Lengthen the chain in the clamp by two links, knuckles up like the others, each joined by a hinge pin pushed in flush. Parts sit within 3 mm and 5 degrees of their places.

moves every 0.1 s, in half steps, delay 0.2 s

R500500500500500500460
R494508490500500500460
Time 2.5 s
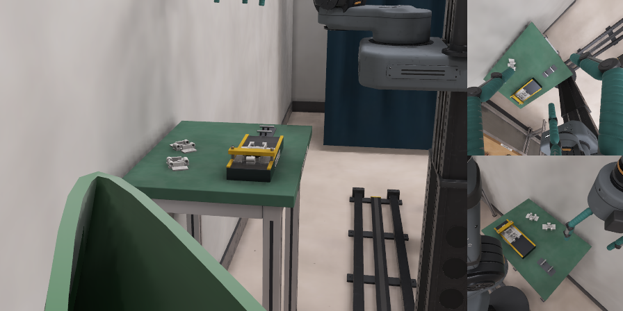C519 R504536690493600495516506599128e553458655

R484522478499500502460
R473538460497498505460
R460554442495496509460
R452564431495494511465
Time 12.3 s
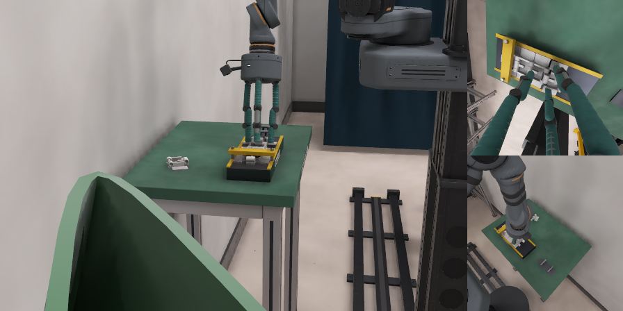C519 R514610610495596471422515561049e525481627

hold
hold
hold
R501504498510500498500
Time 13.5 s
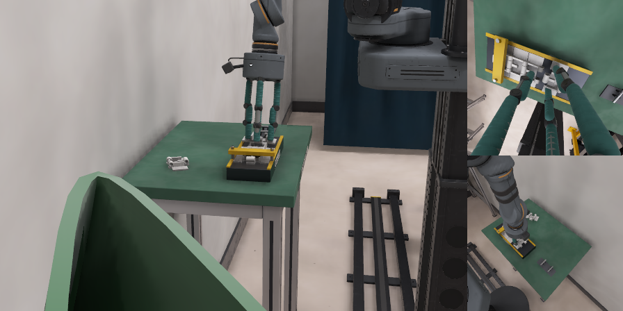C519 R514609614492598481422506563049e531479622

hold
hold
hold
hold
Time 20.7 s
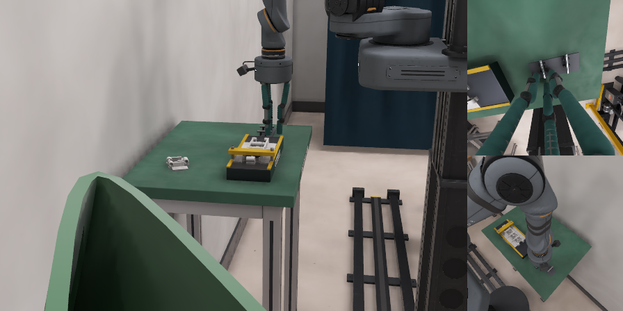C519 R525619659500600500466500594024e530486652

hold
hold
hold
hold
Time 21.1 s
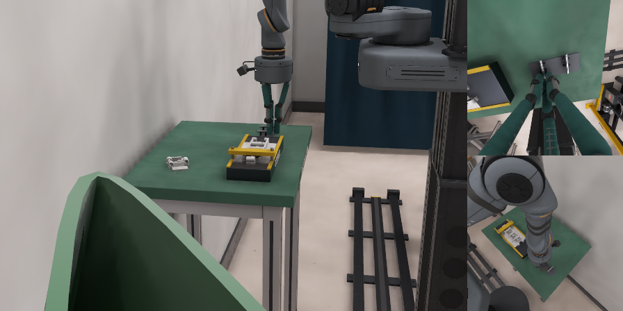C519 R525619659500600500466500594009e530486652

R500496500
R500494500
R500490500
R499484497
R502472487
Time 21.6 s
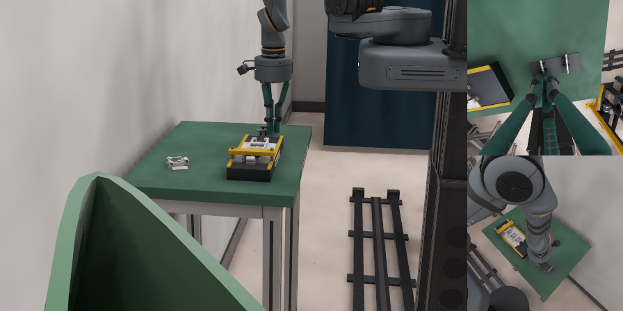C519 R525618659500600500466500594008e531485652

R505462473
R508460445
R512464419
R515474400
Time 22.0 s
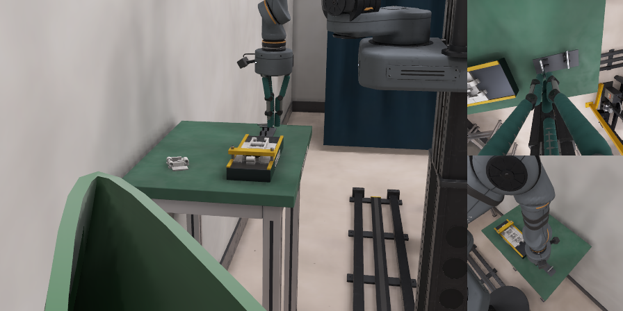C519 R525611655500600500466500594008e532477646

R515484395
R515494395
R517500396499502497500
R516506403
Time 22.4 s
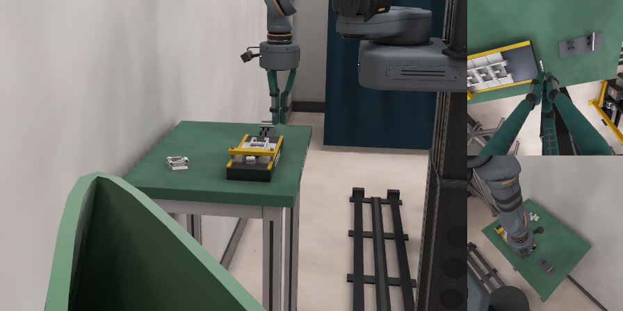C519 R528605634500600501466499594008e536473625

R512512410
R511518425
R508520444
R503520468
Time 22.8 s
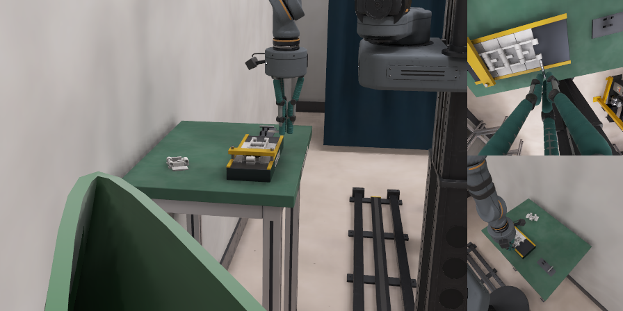C519 R531607615501600501467500594008e538474611

R501518485
R500510496
hold
hold
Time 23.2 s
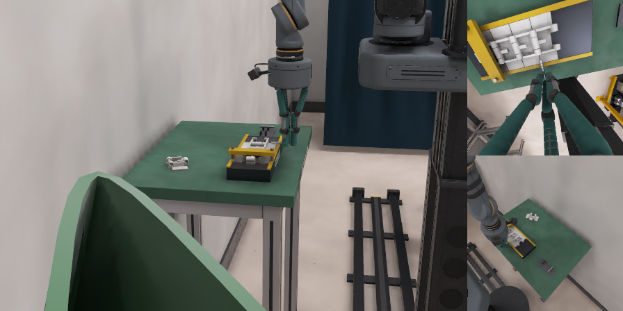C519 R532612606501600500467500594008e539479603

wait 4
R498502499
R494502499499500502500
R491502500
R492502503
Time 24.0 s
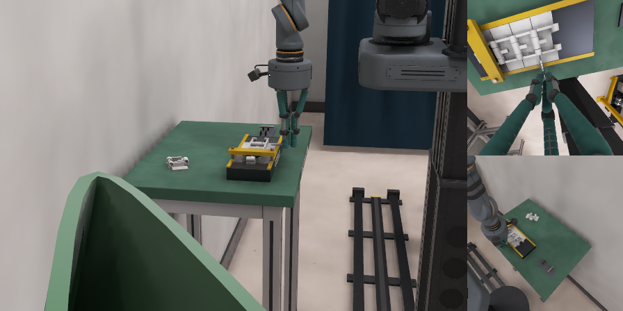C519 R532612606501600500467500594008e540479603

R490500502
R490500502
R490500502
R492500503
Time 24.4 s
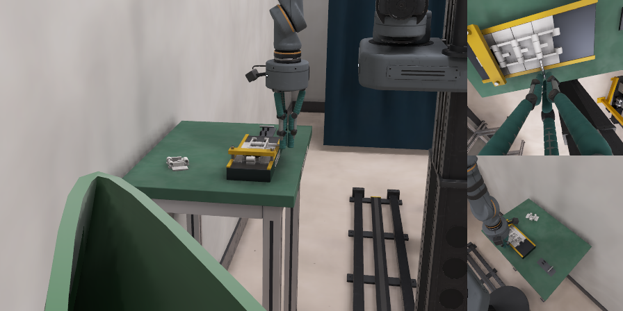C519 R530612607500600500467500594008e538480604

hold
hold
hold
R496500500
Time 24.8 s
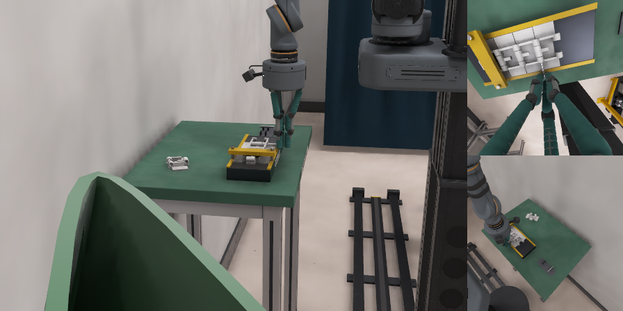C519 R528612607500600500467500594008e537480604

R488500501
R486500502
R487500503
R487500503
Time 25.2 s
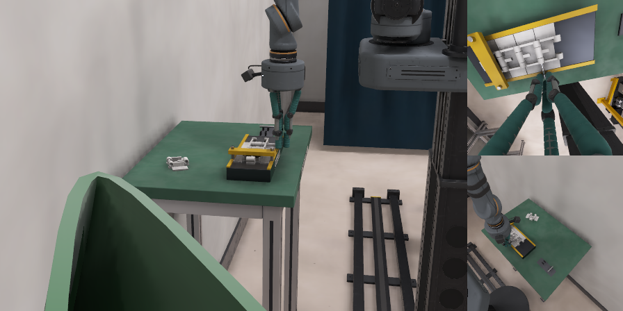C519 R527612607500600500467500594008e535480604

R488500501
R490500502
R492500503
hold
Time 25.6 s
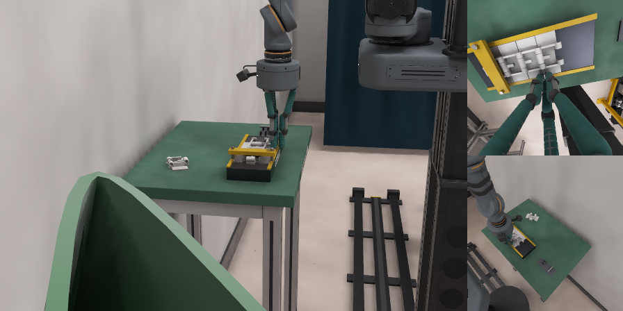C519 R524612608500600500467500594008e532480605

R498500499
hold
hold
hold
R500500500500500500507
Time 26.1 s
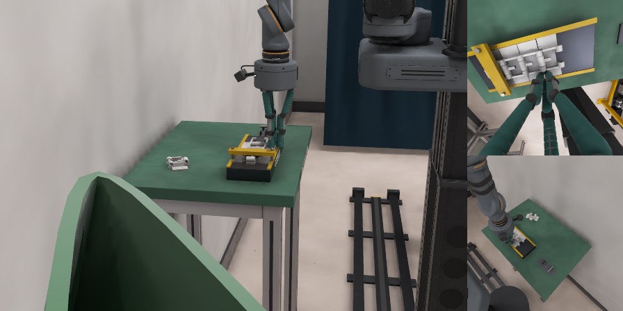C519 R523612608500600500467500594008e532480605

hold
hold
hold
R505500498500496500500
R516500499500490500500
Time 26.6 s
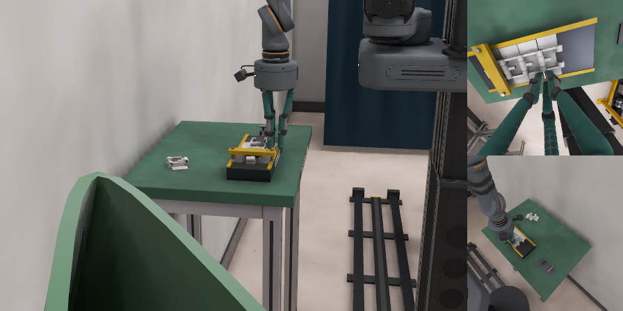C519 R523612608500600500467500594016e532480605

R522498496500486500500
R522498489500484500500
R513500484500484500500
R504502484500484500500
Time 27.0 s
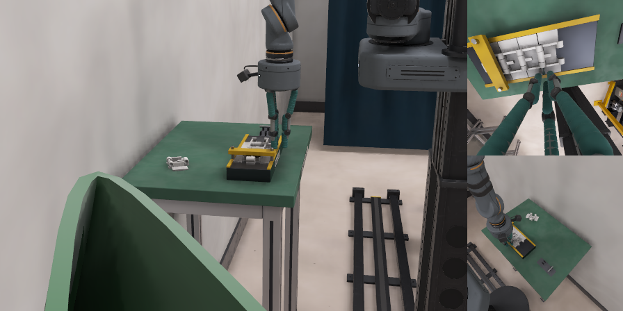C519 R527612607500600500460500591016e536480604

R494502490501488498500
R487500495
R481500502
R480500503
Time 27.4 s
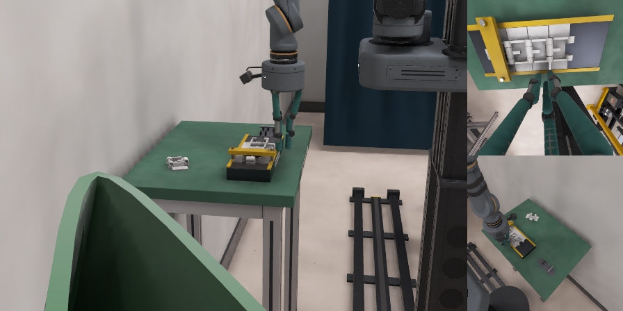C519 R527612604500600500451500587016e536480602

R483500503
R486500502
R490500502
R493500501
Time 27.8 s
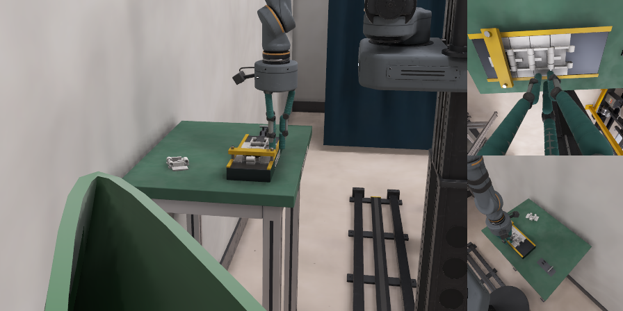C519 R523612605501600500451500587016e531480602

R495500502499500502500
hold
R499498497
R506498496
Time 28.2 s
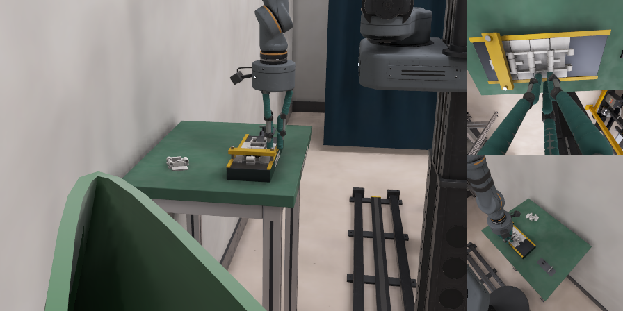C519 R522612605501600500451500587015e530480603

R513494497
R520490497
R517488497
R510490498
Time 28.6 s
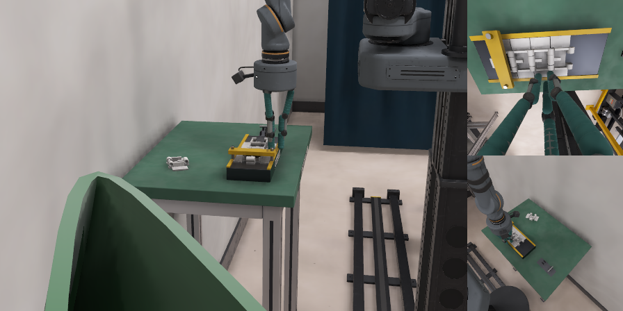C519 R524611604500600500451500587016e534479602

R504494500
hold
hold
R500500500
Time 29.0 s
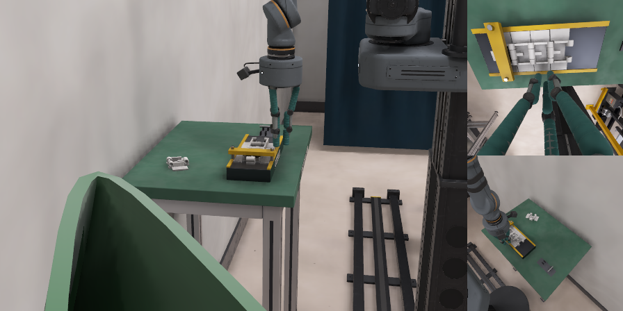C519 R526609604500600500451500587016e535477602

hold
hold
R483486498500492504540
R460472495499480511540
R428472492497462519540
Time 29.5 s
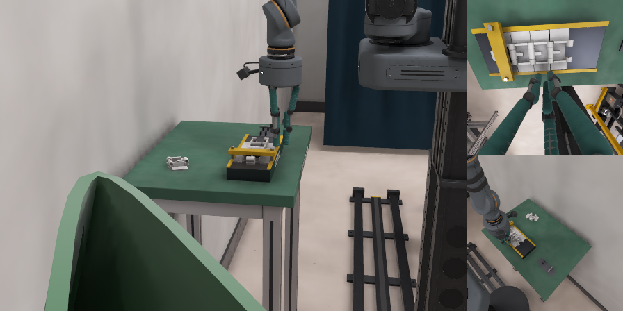C519 R526609604500600500450500587016e535476602

R400478489498446526540
R390484487502438528540
R386488487505432530534
R387492487511430528500
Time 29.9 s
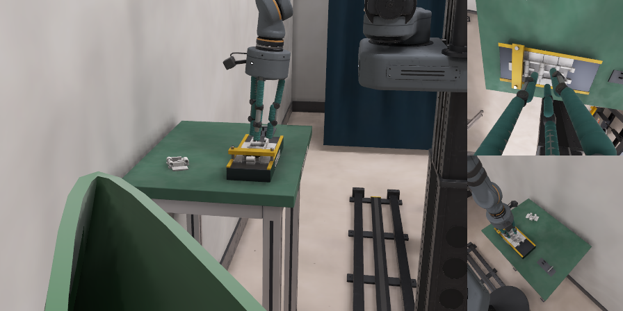C519 R508604602485599497426491566041e538475600

R386494489514430525500
R386498489516434522500e479540494
R387502487518436518500e467542494
R401506488516448513500
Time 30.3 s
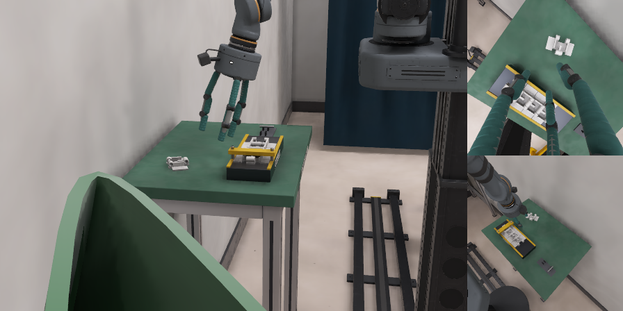C519 R484602600470595493406472519070e535483599

R419508492513462509500
R445510494508476506500
R469510495503488504500
R487506498
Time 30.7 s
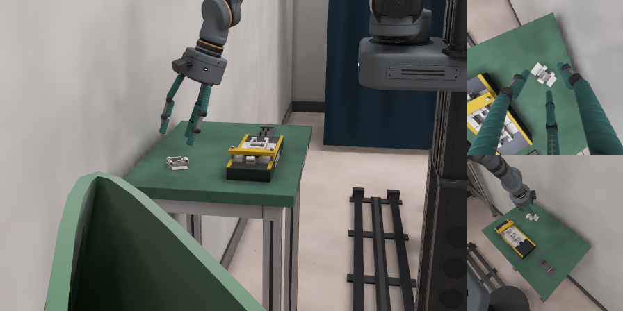C519 R466604599467594492407466484070e527488599

R496502498
hold
hold
hold
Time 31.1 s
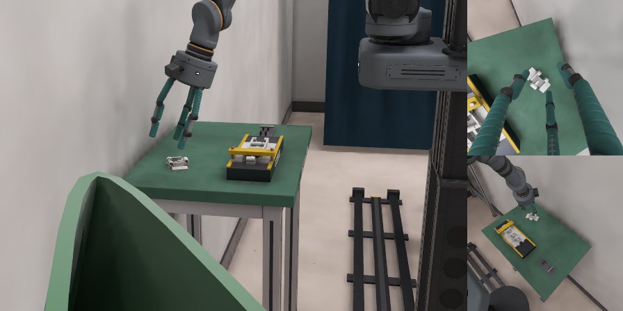C519 R462605598466594492409465478070e524490599

R500514504
R500528509
R499534511
R499534511
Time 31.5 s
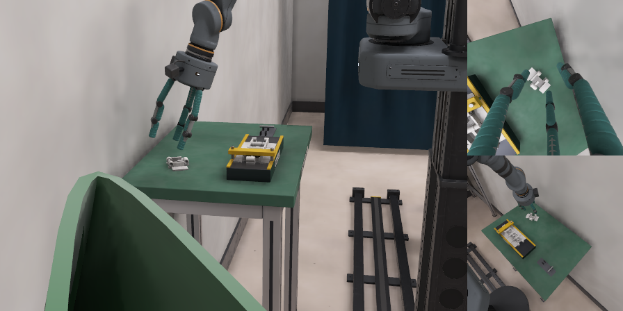C519 R462607599466594492409465478070e524493600

R500532509
R502530505
R501524503
R499516502
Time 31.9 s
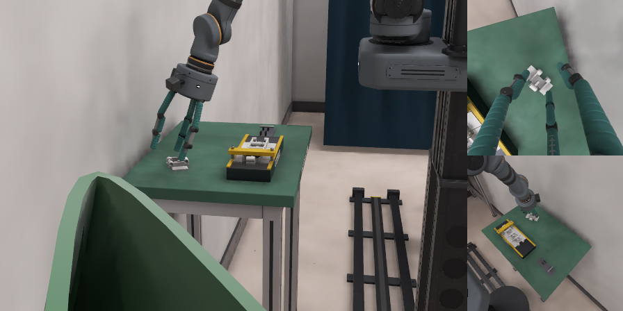C519 R462615601466594491409465478070e522500601

hold
R501502498
hold
hold
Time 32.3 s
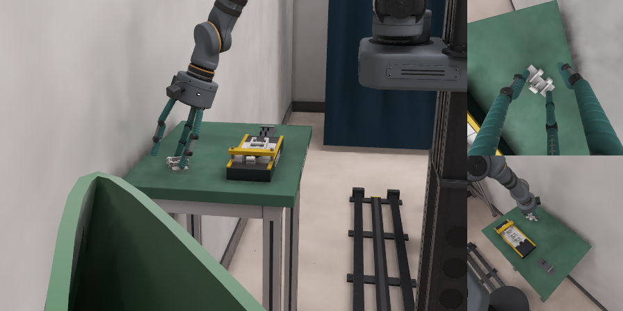C519 R462618601466594492409465478070e522502601

hold
R500500500500500500476
hold
hold
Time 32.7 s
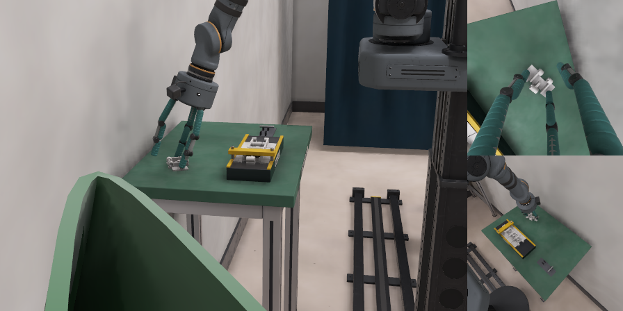C519 R462618601466593492409464478070e522502601

hold
hold
hold
hold
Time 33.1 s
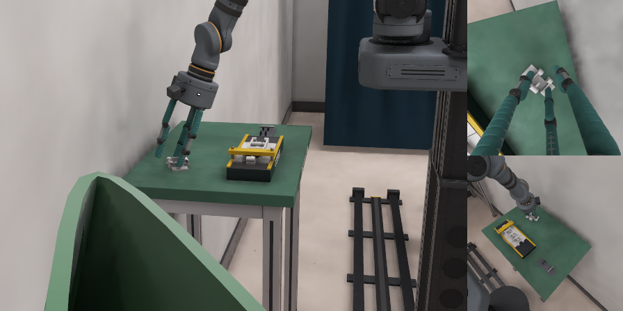C519 R462618601465593492409464478050e522502601

hold
R504478505500510500500
R512456508500522500500
R524446515502536501500
R536448523503548499500
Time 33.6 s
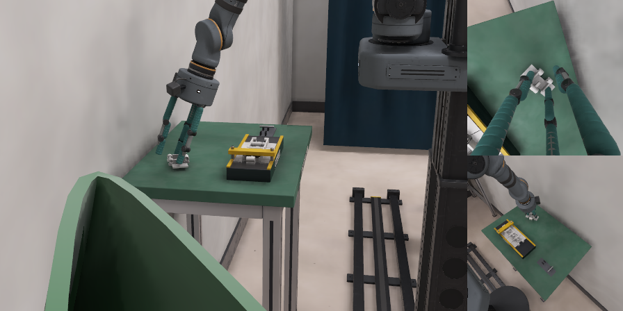C519 R463613602465593494408464486049e524496600

R545454527501556498500
R557462538501564498500
R571470545501572498500
R579476547503576499500
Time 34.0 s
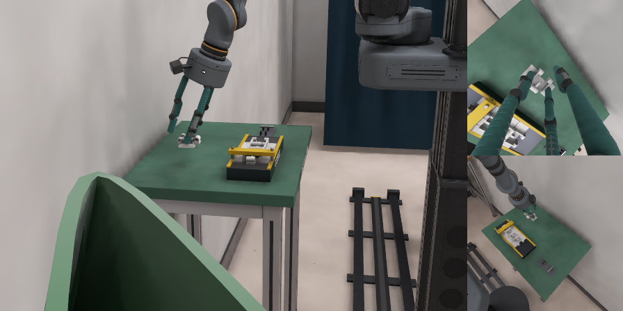C519 R470603606465593507409464518049e523483598

R580484545504576497500
R578492544503576495500
R577500546503578495500
R580504545502576496500
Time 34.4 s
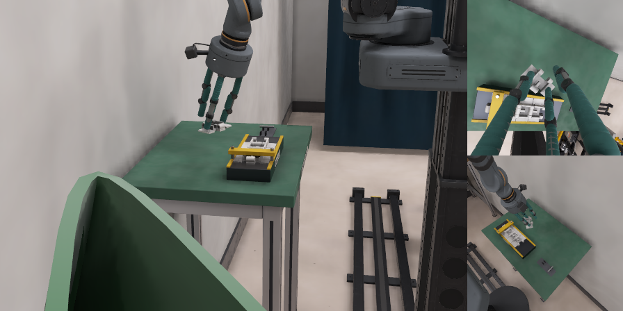C519 R489598616477593528437464569049e526473597

R584508543502576496500
R584514543502574496500
R577522542500568496500
R567530536500558496500
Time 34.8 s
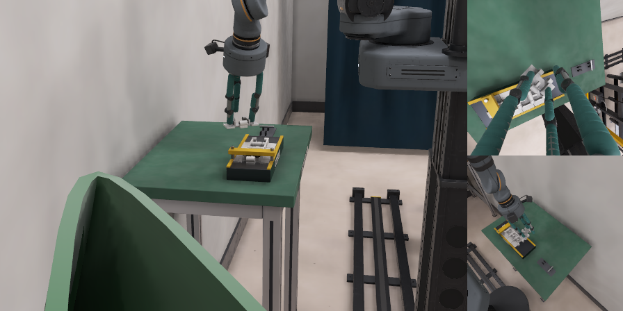C519 R506599626497593536484464592049e525473599

R548534525501542498500
R529530513501524498500
R513522505501510498500
R504510502500504500500
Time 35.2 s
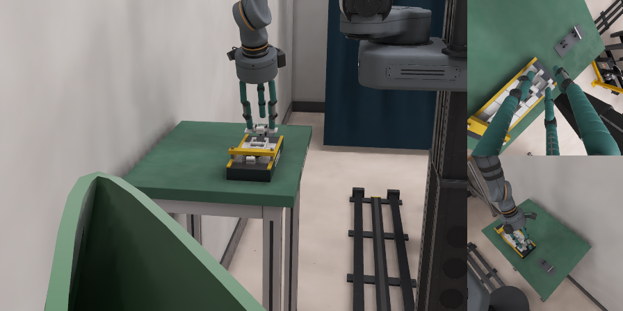C519 R517606631510593534515464592049e520479604

hold
R500500500
hold
hold
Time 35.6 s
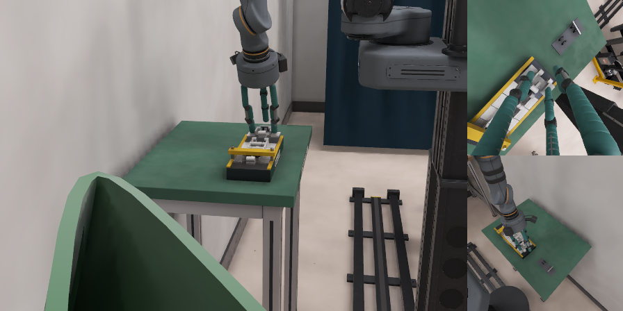C519 R518607632511593534516464592049e520480605

hold
hold
R498504499501498498500
R497510496
R497510496
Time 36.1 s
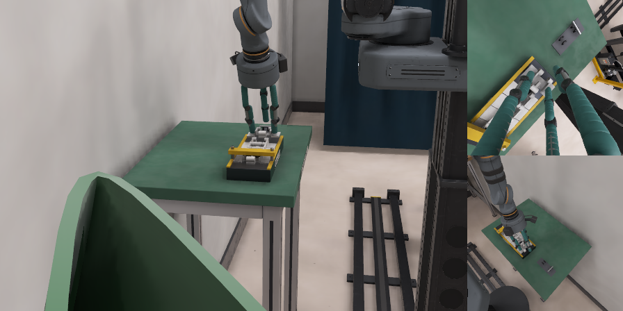C519 R518608631511593534516464592049e519480605

R499508497
R496504498
R496502498
R496502498
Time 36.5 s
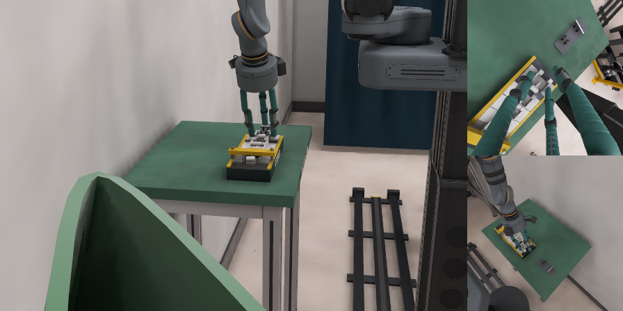C519 R517609631511593535515464592049e518482604

R497502496501500503500
R498502495501500507500
R499504493502500510500
R498502490
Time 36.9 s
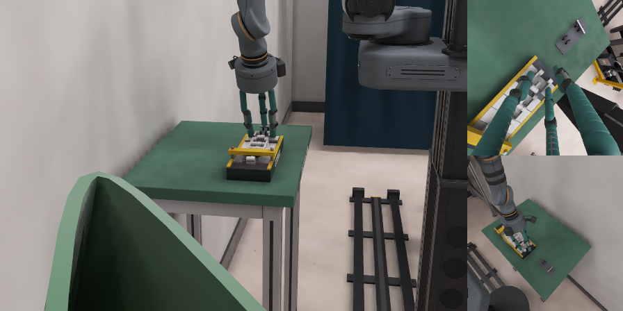C519 R517610630509593535516464592049e519482603

R497500487501500503500
R498502486
R498502486
R498500490
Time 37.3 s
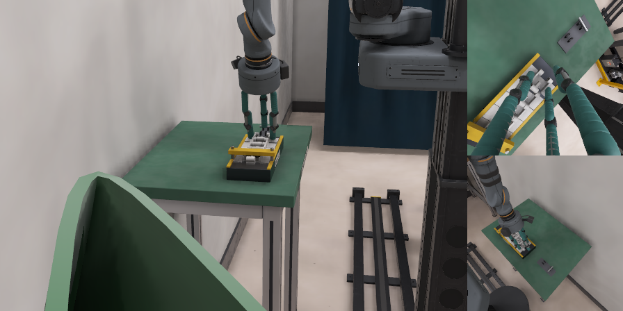C519 R517610628506593536517464592049e521483600

hold
hold
hold
hold
hold
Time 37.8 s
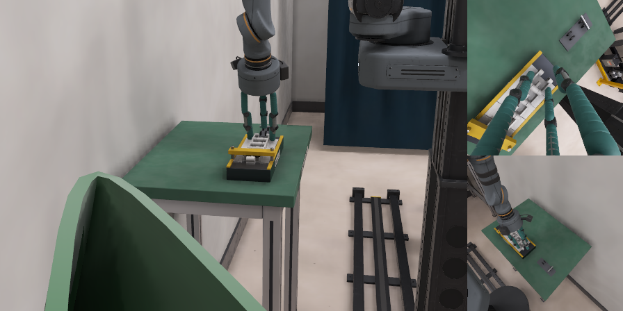C519 R517610626507593536517464592049e521483599

hold
R500500500500500500511
hold
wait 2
R500498500
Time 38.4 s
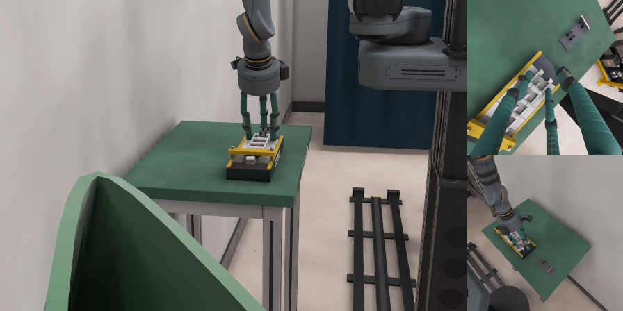C519 R517610626507593536517464592060e521483599

R501492498
R503484508500496500500
R505476530499492497500
R513474558496486494500
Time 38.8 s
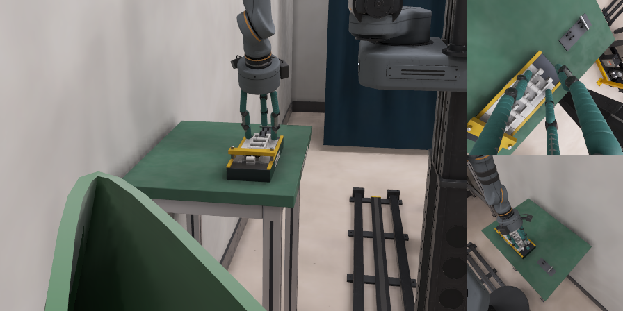C519 R517608627506593536516464592060e522481599

R516482587491476491500e530478583
R522492603485468490500e536486606
R524498607479464492500
R521504605473464495500
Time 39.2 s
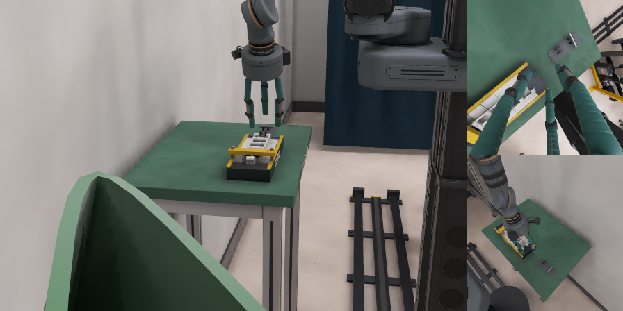C519 R520604644506595530498470595060e527476617

R519514599470466498500
R519518586470472501500
R516524569474478502500
R511524548480484503500
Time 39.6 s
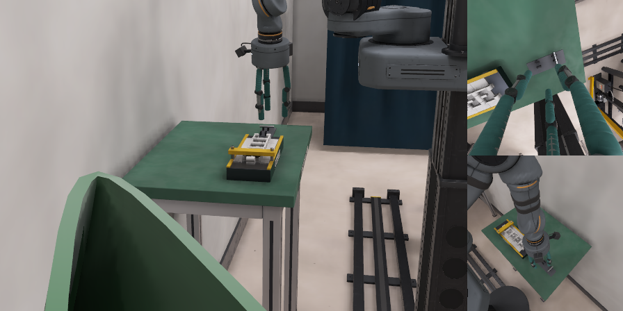C519 R525607665502599510473491596060e531475649

R505522525489492503500
R500516509496498503500
hold
hold
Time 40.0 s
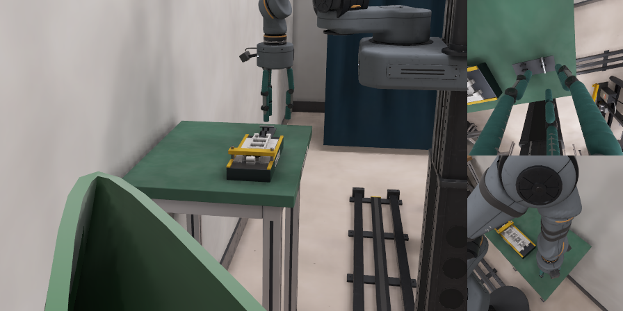C519 R527612672500600500465500594060e532479664

R499500502
hold
hold
hold
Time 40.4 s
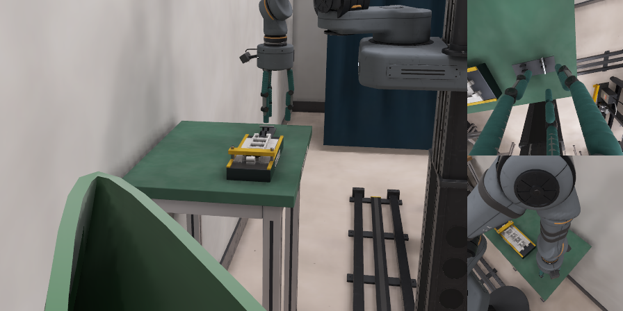C519 R527612672500600500466500594060e532480664

hold
hold
R500510500500498500464
R500522500
R500524500
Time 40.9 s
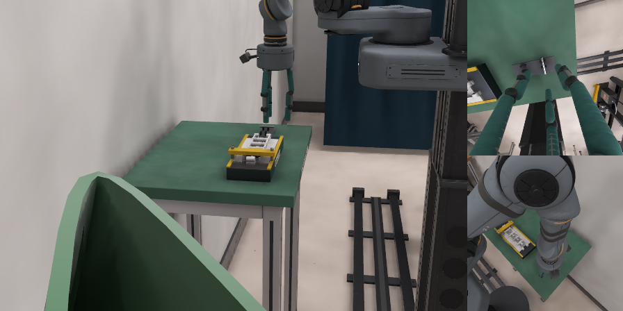C519 R527612672500600500465500594060e532480664

R500520500
R499516502
R499512502
R500506500
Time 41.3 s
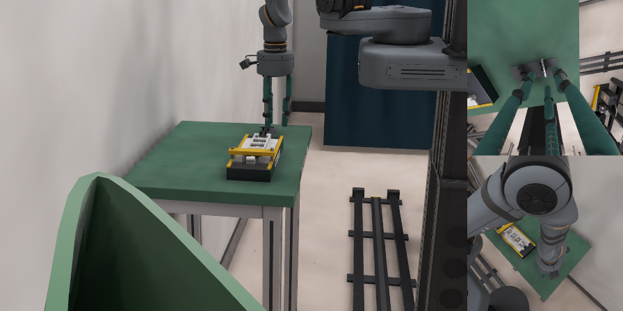C519 R527617672500600500465500594035e531485664

hold
hold
hold
R500500500500500500484
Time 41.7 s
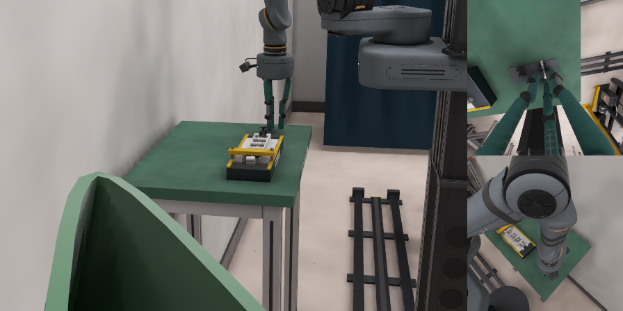C519 R527618672500600500465500594024e532486664

hold
hold
hold
hold
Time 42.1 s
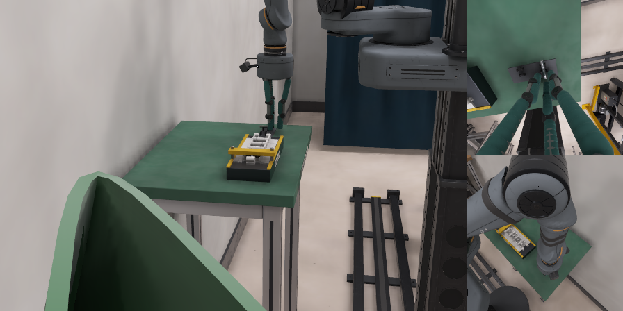C519 R527618672500600500465500594011e532486664

hold
hold
R500500500500500500497
hold
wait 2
